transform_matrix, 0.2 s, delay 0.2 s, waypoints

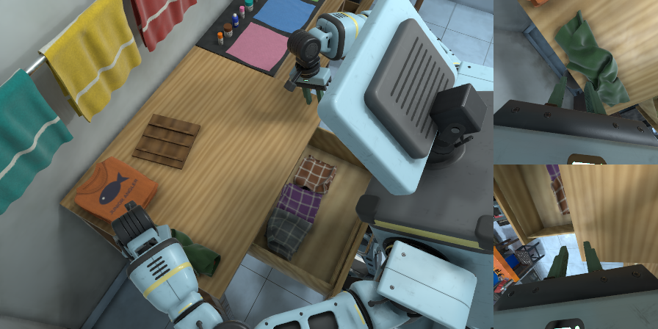R 442 -240 887, -31 1 -95, 95 0 -31, 30. L 602 391 871, 0 0 -100, -72 -69 0, 34. Base. Camera 262 494 1811, 24 -41 -88, -87 -48 -2
right matrix: 0.004 0.949 -0.314 0.442 1.000 -0.002 0.009 -0.240 0.008 -0.314 -0.949 0.887; gripper: 0.030
left matrix: 0.691 -0.723 0.005 0.602 -0.723 -0.691 -0.004 0.391 0.006 0.000 -1.000 0.871; gripper: 0.034
base: 0.000 0.000 0.000

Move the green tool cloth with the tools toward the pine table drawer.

right matrix: 0.004 0.949 -0.314 0.442 1.000 -0.002 0.009 -0.240 0.008 -0.314 -0.949 0.888
left matrix: 0.570 -0.822 0.004 0.607 -0.822 -0.570 -0.005 0.393 0.006 0.000 -1.000 0.868
